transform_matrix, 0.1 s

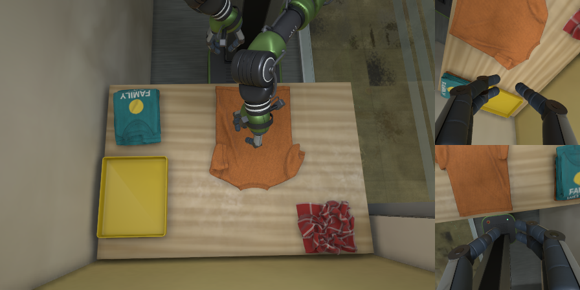R 369 -169 320, 9 0 -100, -4 -100 0, 24, tips 0 -21 145, 12 20 146, -12 20 146. L 653 -115 344, 8 -12 -99, 91 42 2, 25, tips 0 22 146, 12 -21 147, -12 -21 147. Base. Camera 859 -205 1093, -22 1 -97, 1 100 1
right matrix: 0.995 -0.041 0.087 0.369 -0.041 -0.999 -0.002 -0.169 0.087 -0.001 -0.996 0.320; gripper: 0.024; thumb: 0.000 -0.021 0.145; index: 0.012 0.020 0.146; middle: -0.012 0.020 0.146
left matrix: -0.415 0.907 0.076 0.653 0.899 0.421 -0.120 -0.115 -0.141 0.018 -0.990 0.344; gripper: 0.025; thumb: 0.000 0.022 0.146; index: 0.012 -0.021 0.147; middle: -0.012 -0.021 0.147
base: 0.000 0.000 0.000

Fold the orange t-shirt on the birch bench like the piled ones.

right matrix: 0.995 -0.084 0.051 0.370 -0.084 -0.996 -0.004 -0.169 0.051 0.000 -0.999 0.326
left matrix: -0.270 0.962 0.048 0.671 0.955 0.274 -0.117 -0.135 -0.126 0.015 -0.992 0.347; gripper: 0.026; thumb: 0.000 0.021 0.146; index: 0.012 -0.020 0.147; middle: -0.012 -0.020 0.147
